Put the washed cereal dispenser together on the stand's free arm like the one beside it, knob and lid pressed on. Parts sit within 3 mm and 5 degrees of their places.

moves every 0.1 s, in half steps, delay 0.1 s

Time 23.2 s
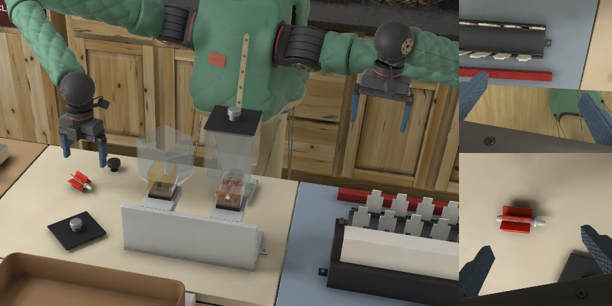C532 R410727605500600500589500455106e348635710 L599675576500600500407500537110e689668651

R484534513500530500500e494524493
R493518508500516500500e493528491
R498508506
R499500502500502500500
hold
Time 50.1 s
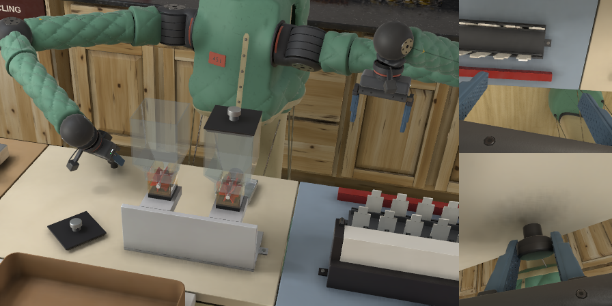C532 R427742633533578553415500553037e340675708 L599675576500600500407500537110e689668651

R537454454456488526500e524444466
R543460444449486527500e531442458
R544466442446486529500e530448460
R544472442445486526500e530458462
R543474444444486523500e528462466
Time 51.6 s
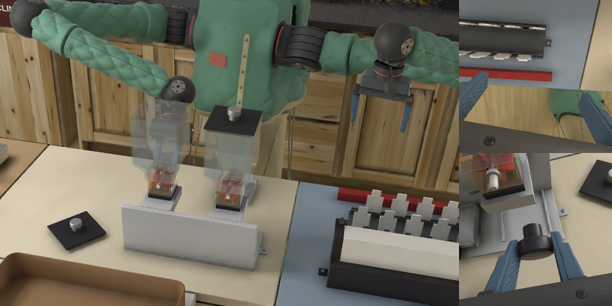C532 R468717583485568428402500520037e365649678 L599675576500600500407500537110e689668651

R519488469
R506492485
R500494494
hold
hold
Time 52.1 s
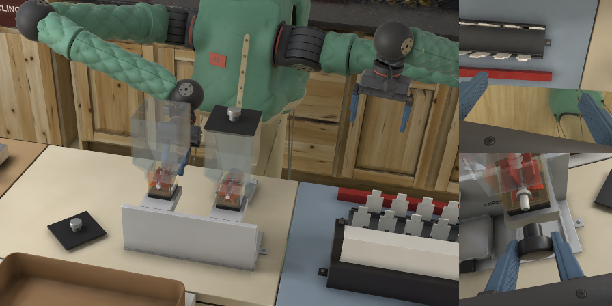C532 R472716577485567427402500521037e371648672 L599675576500600500407500537110e689668651

hold
R499484502
R499472502
R497470497
R497474492
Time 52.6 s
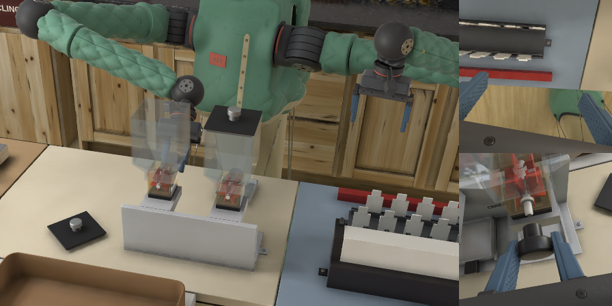C532 R472712577485567427402500521037e371647673 L599675576500600500407500537110e689668651

R497482492
R498492495
R498496495
R496498494
R497496492
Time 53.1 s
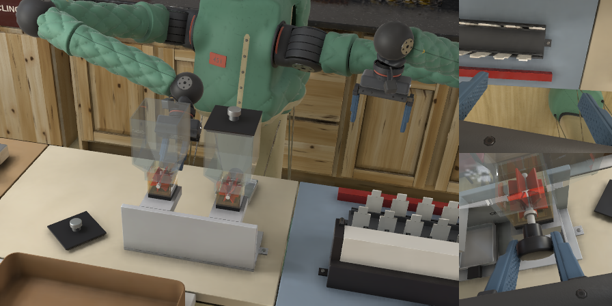C532 R472710574485567427402500521037e371646673 L599675576500600500407500537110e689668651

R497498490
R497498490
R496498494
hold
hold
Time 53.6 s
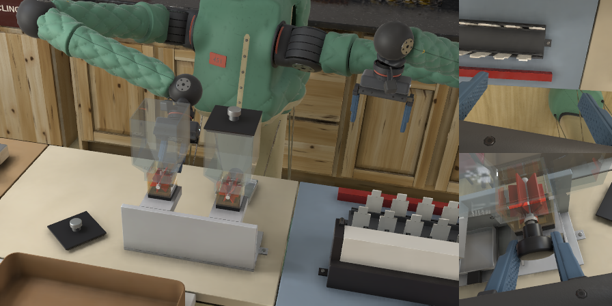C532 R471710571485567427402500521037e372646672 L599675576500600500407500537110e689668651

hold
R498498495
R496498488
R496500483
R494502483
R493504480
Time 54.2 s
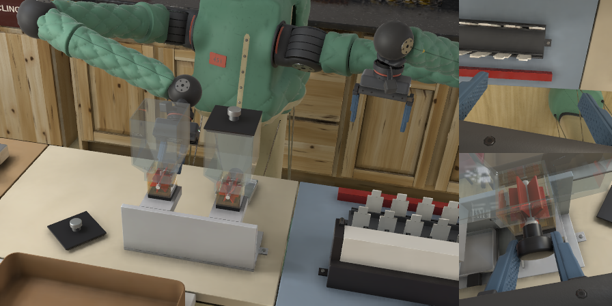C532 R471709570485567427402500521037e372646672 L599675576500600500407500537110e689668651

R492508477
R492510476
hold
R492514477
R493514480
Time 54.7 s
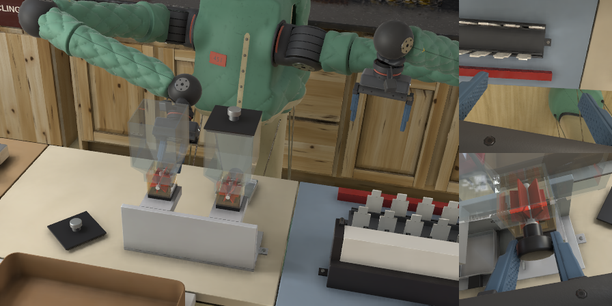C532 R471709569484567427402500521037e373647671 L599675577500600500407500537110e688667651

R494512489
R497508501e503502497
R499506508
R500500511
R501498513
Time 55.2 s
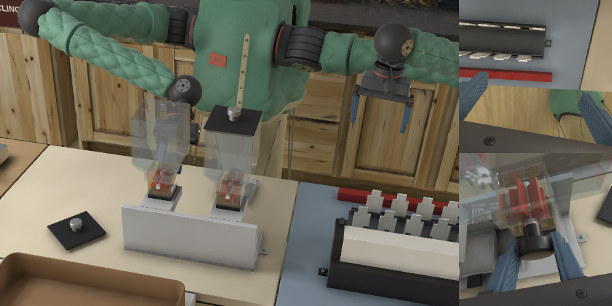C532 R471710570484567427402500521037e372646672 L599676576500600500407500537110e688668650

R501498515
R500498511
hold
hold
R499496502
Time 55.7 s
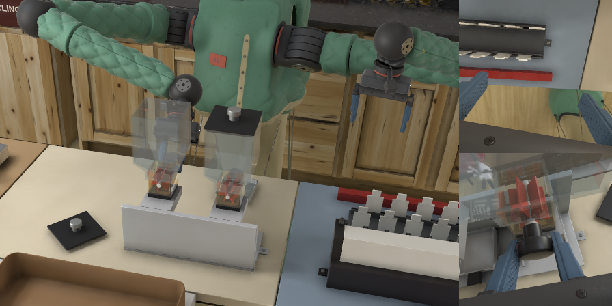C532 R471710571485567427402500521037e372646672 L599675576500600500407500537110e689668651

R498496499
R499496497
R498498499
hold
hold
R497498501500500500525
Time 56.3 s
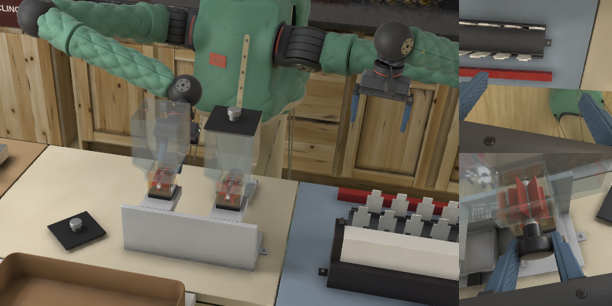C532 R471710570485567427402500521037e372646672 L599675576500600500407500537110e689668651

hold
hold
hold
R501490509
R504482519
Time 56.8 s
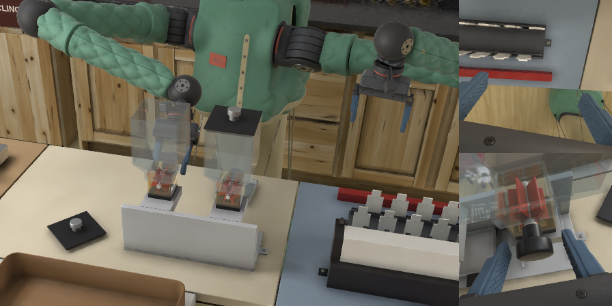C532 R471710570485567427402500521062e372646672 L599675576500600500407500537110e689668651

R506468534
R511450556
R506444569503504499500
R492452572509508499500
R469470563514512497500
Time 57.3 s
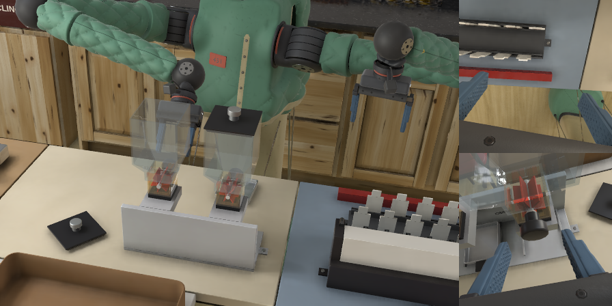C532 R473701581484567428402500522062e370640677 L599675576500600500407500537110e689668651

R449492549517514496500e473494532
R427514534520516493500e465508536
R410530521523520492500
R407540509523522490500
R411542498523522490500
